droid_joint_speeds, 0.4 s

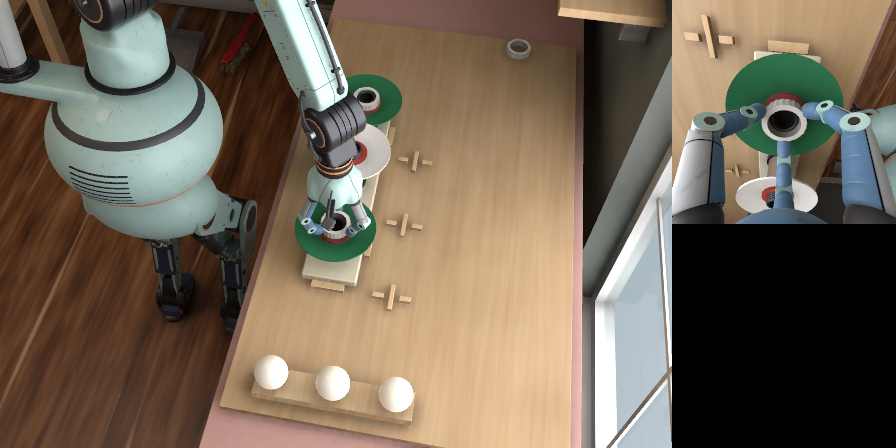R joints 116 43 108 12 32 167, -238 -438 108, 0 -1 -100, 39 92 -1, 47, tips 0 -31 146, 28 16 146, -28 16 145. Torso joints 283. Base. Camera -1000 -625 1187, 57 14 -81, 23 -97 -1

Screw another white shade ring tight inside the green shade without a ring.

[0.00, -0.01, 0.00, 0.01, 0.01, -0.75, 0.60, 0.000, -0.043, 0.010, 0.046, 0.027, 0.015, -0.048, 0.025, 0.015, 0.000, 0.000, 0.000, 0.000]
